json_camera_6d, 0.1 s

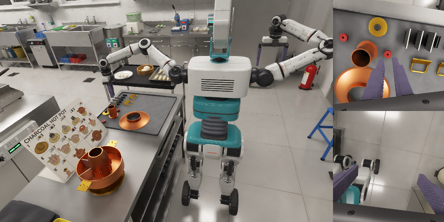R 657 -302 1274, 8 82 57, 97 8 -25, 128. L -400 -118 1475, 8 82 56, 1 -57 82, 18. Base. Camera 859, -8 -82 -57
{"right": {"position": [0.657, -0.302, 1.274], "rotation": [0.247, -0.570, 0.784, 0.966, 0.077, -0.248], "gripper": 0.128}, "left": {"position": [-0.400, -0.118, 1.475], "rotation": [-0.996, 0.061, 0.060, 0.015, -0.567, 0.824], "gripper": 0.018}, "base": [0.000, 0.000, 0.000]}

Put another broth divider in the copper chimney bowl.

{"right": {"position": [0.657, -0.302, 1.274], "rotation": [0.247, -0.569, 0.784, 0.966, 0.077, -0.248], "gripper": 0.128}, "left": {"position": [-0.401, -0.131, 1.537], "rotation": [-0.986, -0.018, 0.163, 0.144, -0.574, 0.806], "gripper": 0.018}, "base": [0.000, 0.000, 0.000]}
